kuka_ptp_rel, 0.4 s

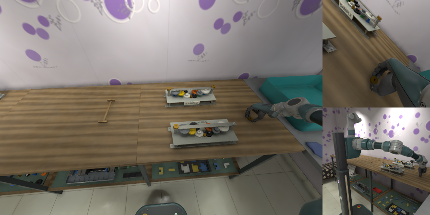R joints 83 76 -114 59 142 -37 -59, 522 -571 15, 1 1 -100, 97 25 1, 20, tips 15 28 125, 24 64 126, 6 62 126, -10 40 66, -22 40 59. Torso joints 670. Base. Camera 131 -12 589, 67 -5 -74, -7 -100 0

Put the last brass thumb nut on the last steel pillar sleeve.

PTP_REL {A1 3.55, A2 2.08, A3 -0.20, A4 3.25, A5 -4.81, A6 -1.14, A7 3.70}
GRIP(3.0)
SET_thumb({thumb_x 1.0, thumb_y 7.1, thumb_z -2.0})
SET_index({index_x -0.7, index_y -2.3, index_z -1.6})
SET_middle({middle_x 0.1, middle_y -3.9, middle_z -1.2})
SET_ring({ring_x 0.1, ring_y -0.6, ring_z -4.3})
SET_little({little_x 0.5, little_y 0.0, little_z -2.5})
